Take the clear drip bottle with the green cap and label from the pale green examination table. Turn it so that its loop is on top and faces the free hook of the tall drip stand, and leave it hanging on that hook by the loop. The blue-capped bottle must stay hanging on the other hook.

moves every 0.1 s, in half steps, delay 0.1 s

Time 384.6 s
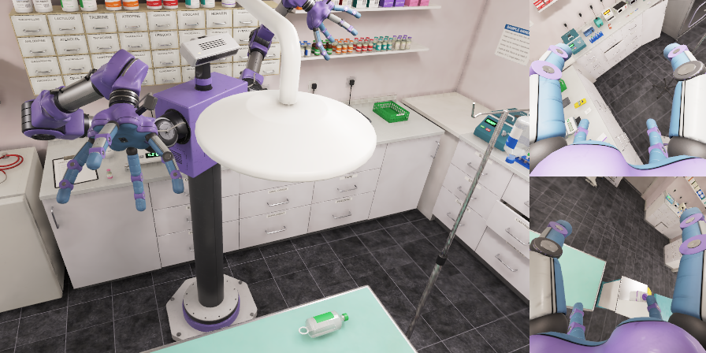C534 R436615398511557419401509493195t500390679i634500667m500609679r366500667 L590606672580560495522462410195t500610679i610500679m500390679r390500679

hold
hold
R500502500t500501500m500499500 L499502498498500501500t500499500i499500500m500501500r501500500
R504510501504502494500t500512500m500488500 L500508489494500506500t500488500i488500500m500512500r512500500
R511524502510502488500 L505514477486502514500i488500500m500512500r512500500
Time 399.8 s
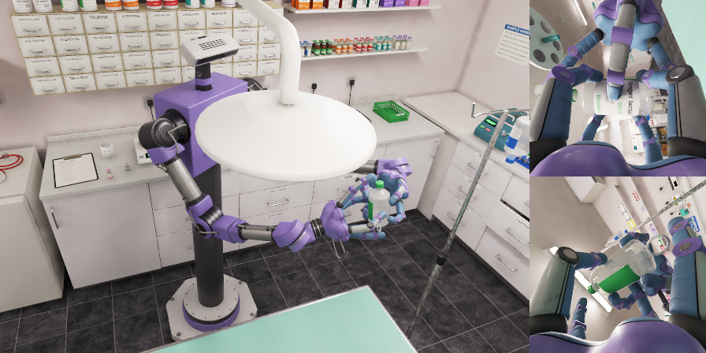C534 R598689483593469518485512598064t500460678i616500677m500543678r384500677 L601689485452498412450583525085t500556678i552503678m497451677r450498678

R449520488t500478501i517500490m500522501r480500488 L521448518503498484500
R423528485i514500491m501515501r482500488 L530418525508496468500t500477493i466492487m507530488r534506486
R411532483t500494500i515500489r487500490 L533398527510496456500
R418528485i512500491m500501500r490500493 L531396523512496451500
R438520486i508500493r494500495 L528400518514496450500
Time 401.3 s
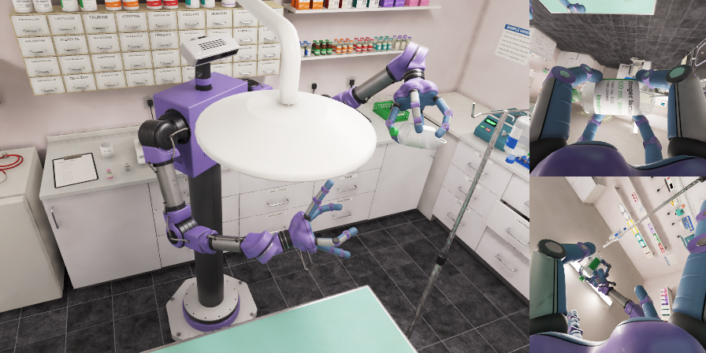C534 R573698478593469518485512598111t500435679i647500657m500565679r354500658 L621628495500559419551570550085t500556678i552503678m497451677r451499677

L518428504512494449500
L518432502512494449500
L520438503512494449500i465488486r533511486
L522450503511496454500
L522462503510496458500
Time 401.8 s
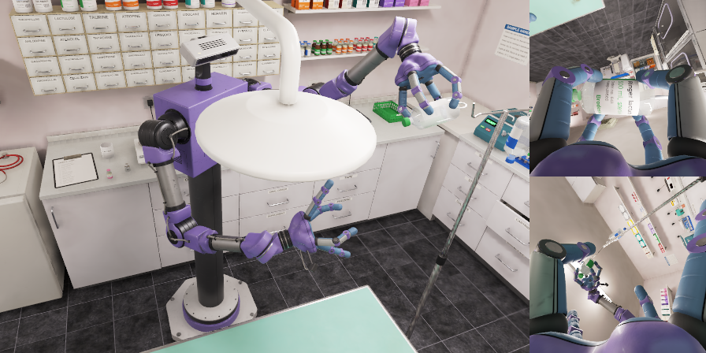C534 R573698478593469518485512598111t500435679i646500657m500565679r354500658 L627610496530560426574534558085t500556678i552503678m497451677r451499677

L523476505507496466500m511530488r533512486
L522488503503496473500
L522500503503498484500
L518506504502498493500i465487485r533513486
L512506504
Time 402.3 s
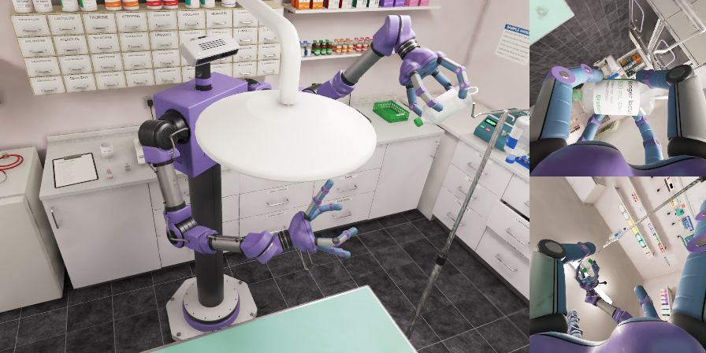C534 R573698478593469518485512598111t500435679i646500657m500565679r354500658 L634606497546555430578513561085t500556678i552503678m497451677r451499677

hold
Lt499476492m512530488r533514486
hold
hold
L503502501500502500500t499476492i465486485r533515486
L507510502
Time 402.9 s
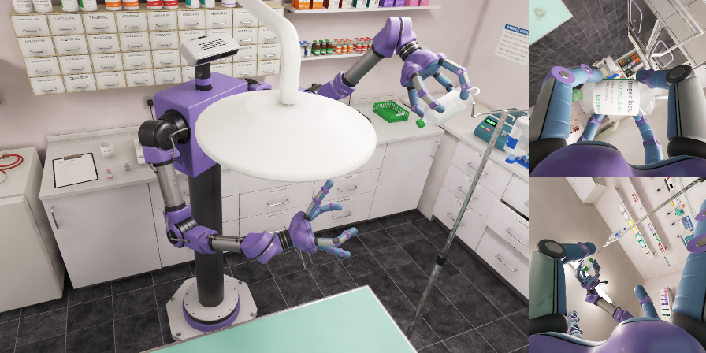C534 R573698478593469518485512598111t500435679i646500657m500565679r354500658 L635607498546555430578513562085t500556678i552503678m497451677r451499678

L510522503499502503500
L511532502499504504500
L514540503
L515542505t499476492i465485485m513530488r533516485
L512542504502500493500
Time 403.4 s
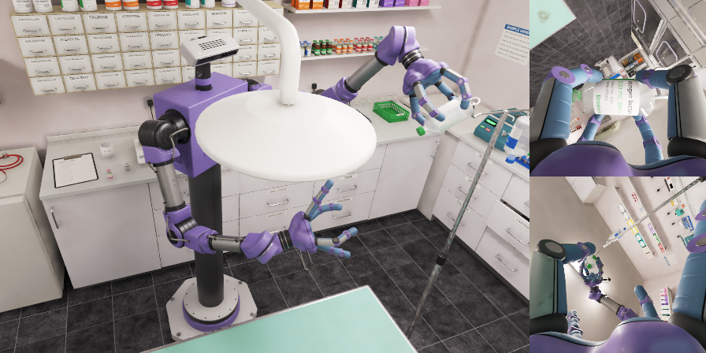C534 R573698478593469518485512598111t500435679i646500657m500565679r354500658 L638615498544555429579514560085t500556678i552502678m497451677r451499678

L512540504503500484500
L515540505505500473500
L518540504508500468500t499476492m514530488r533517486
L518536504509500465500
L517532505509500465500
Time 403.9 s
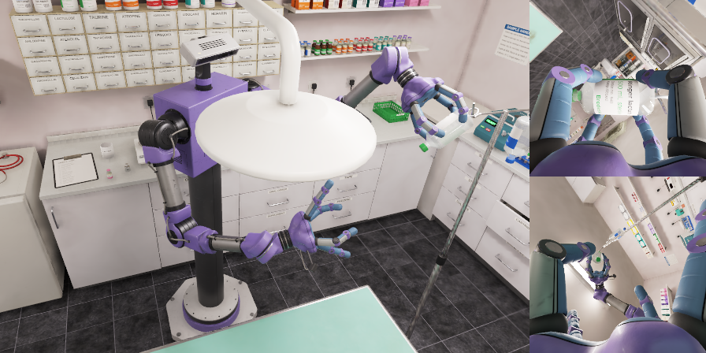C534 R573698478593469518485512598111t500435679i646500657m500565679r354500658 L643626499554548431580495560085t500556678i552502678m497451677r451499678

L519528506508500463500
L521524505506500464500
L521522505506500464500t499476492i464484485m515530488r533518486
L522518507509500465500
L524516506509500465500
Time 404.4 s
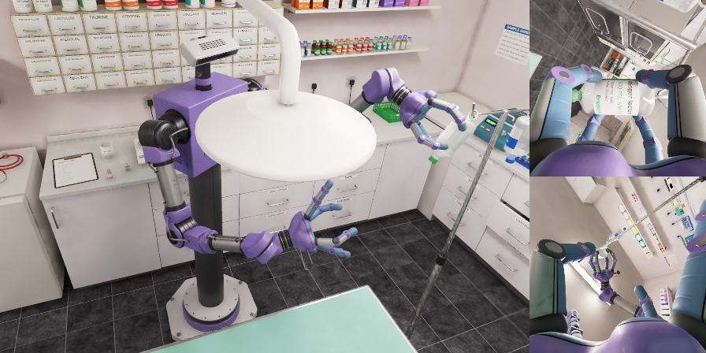C534 R573698478593469518485512598111t500435679i646500657m500565679r354500658 L650633501568531434573462557085t500556678i552502678m497451678r451499678

L524514506508500463500
L526512508506500464500
L526508508506500464500
L524506506507500466500
L518508504506500470500t499477492m516530488r533519486
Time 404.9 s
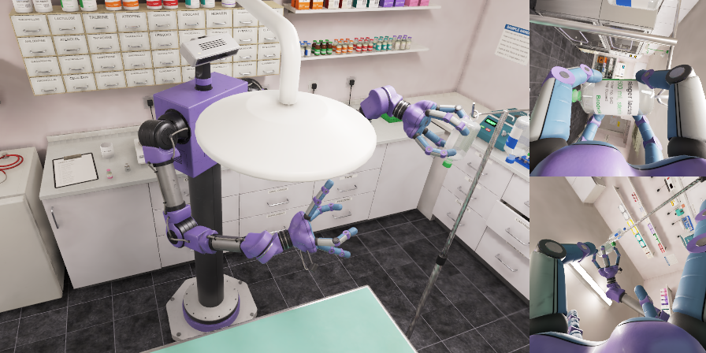C534 R573698478593469518485512598111t500435679i646500657m500565679r354500658 L656636503575514435558439554085t500556678i552502678m497451678r451499678

L514508503505500477500
L510508505503500484500
L505508502
L503506501
L500502500t499477493i464483485m517531488
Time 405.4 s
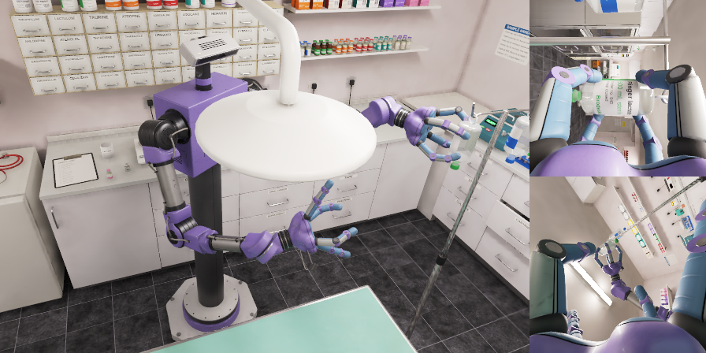C534 R573698478593469518485512598111t500435679i646500657m500565679r354500658 L659638503576504435548429552085t500556678i552502678m497451678r451499678

hold
hold
hold
Lt499477492i464484484m518531487
hold
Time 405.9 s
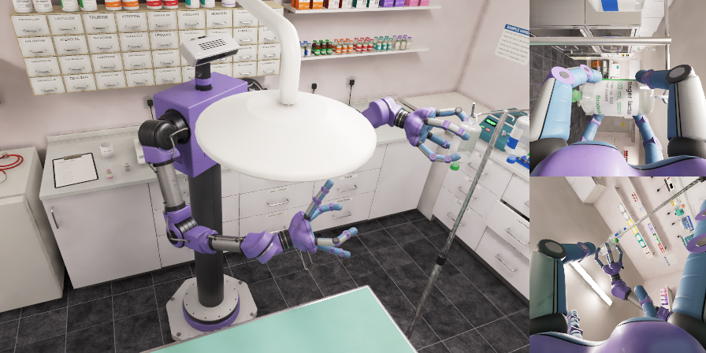C534 R573698478593469518485512598111t500435679i646500657m500565679r354500658 L659638503576504435548429552085t500556678i552501678m497450678r451499678

L500502500t499488497i480494494m507517495r518508494
Lt500500501i499500500m500501500r501500500
L498504501t500502500i502500500m500498500r498500500
L499502503t500504500i504499500m500496500r496501500
L493502505t500510500i511497500m502486500r487503500
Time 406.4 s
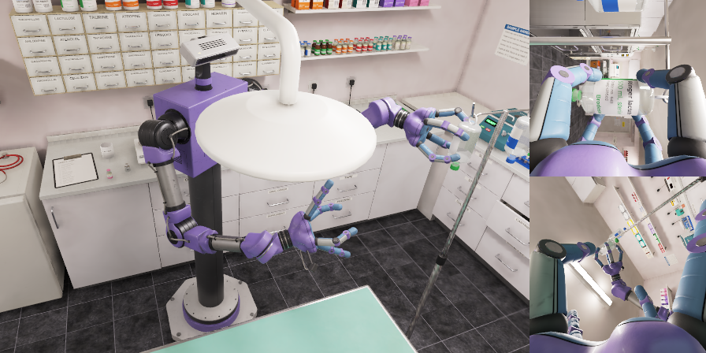C534 R573698478593469518485512598111t500435679i646500657m500565679r354500658 L659638503576504435548429552090t500558678i554503678m496448678r448497678

L489502510t500524500i525496500m504471500r472503500
L475500520i524497500r472503500
R500502500 L461496533t500509500i514499500m502486500r485501500
L446496545i503500500r497500500
L440496551m500502500
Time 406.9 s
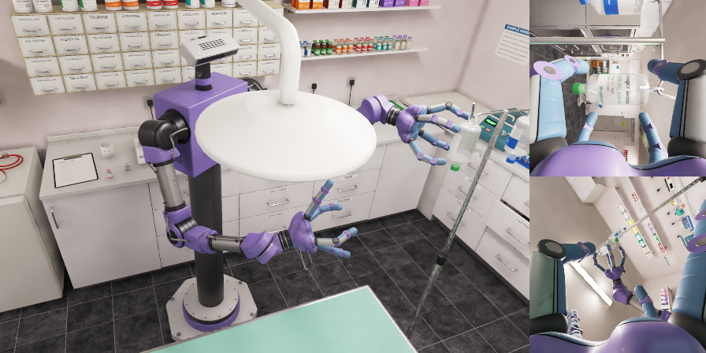C534 R573698478593469518485512598111t500435679i646500657m500565679r354500658 L652638509576504435548429552138t500579678i578500679m500422679r421501679

L441496549
L447496542
L461498533r501500500
L476500521
L489500510
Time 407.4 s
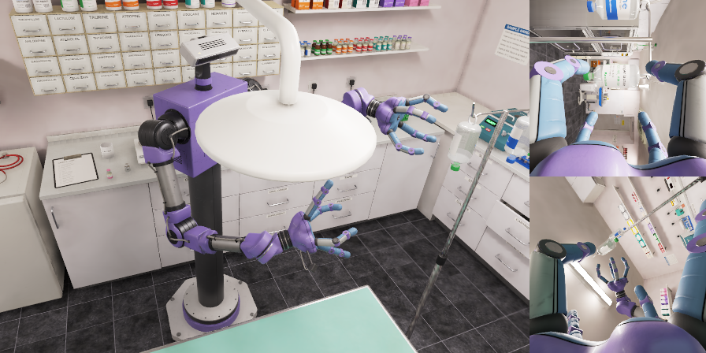C534 R573698478593469518485512598111t500435679i646500657m500565679r354500658 L639637520576504435548429552134t500577678i577500679m500423679r423500679

L494500502
hold
hold
hold
hold
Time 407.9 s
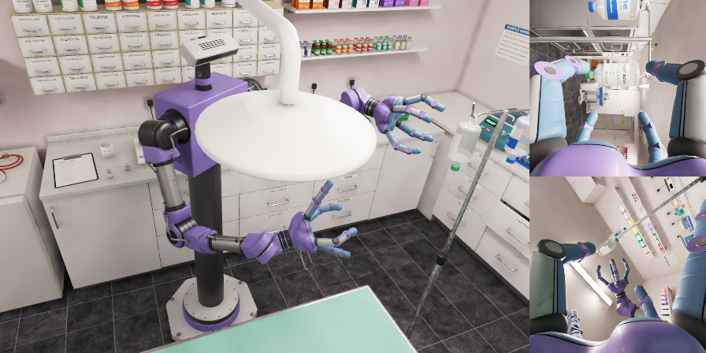C534 R573698478593469518485512598111t500435679i646500657m500565679r354500658 L638637521576504435548429552134t500577678i577500679m500423679r423500679

hold
hold
hold
hold
hold
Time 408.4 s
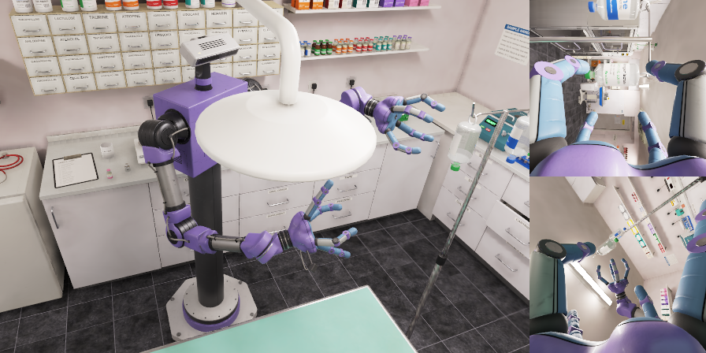C534 R573698478593469518485512598111t500435679i646500657m500565679r354500658 L638637521576504435548429552134t500577678i577500679m500423679r423500679

done
